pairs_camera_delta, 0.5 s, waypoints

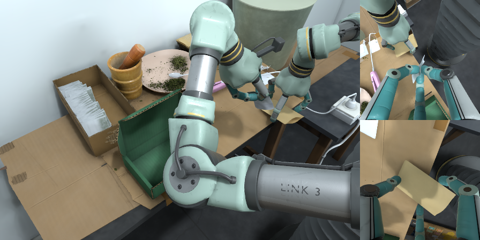R 310 -39 837, -3 61 79, 42 73 -54, 88, tips 0 -52 147, 45 26 147, -45 26 147. L 190 -62 665, 56 49 67, 48 47 -74, 2, tips 0 9 145, 8 -5 145, -7 -4 144. Base. Camera 619, -2 -69 -72

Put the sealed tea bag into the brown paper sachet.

R: position x=-12 y=-6 z=-5 rotation rx=-8.2 ry=+9.9 rz=+5.9 grip=-1 thumb thumb_x=+0 thumb_y=+0 thumb_z=+0 index index_x=-1 index_y=+0 index_z=+0 middle middle_x=+1 middle_y=+0 middle_z=+0 | L: grip=-2 thumb thumb_x=+0 thumb_y=-2 thumb_z=-1 index index_x=-4 index_y=+2 index_z=-2 middle middle_x=+3 middle_y=+1 middle_z=-1 | base forward=+0 left=+0 turn_left=+0.0
